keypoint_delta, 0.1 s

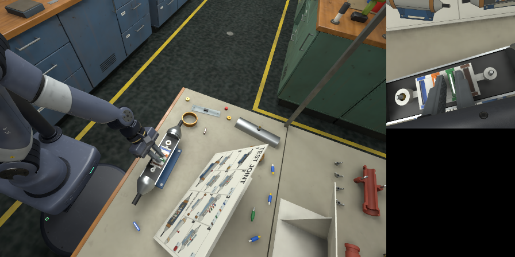R -79 690 321, 54 81 -23, -39 0 -92, 16. Base. Camera 785, 7 83 56, 100 -8 0

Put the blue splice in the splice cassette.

R499476495503499502499499494 B500500500
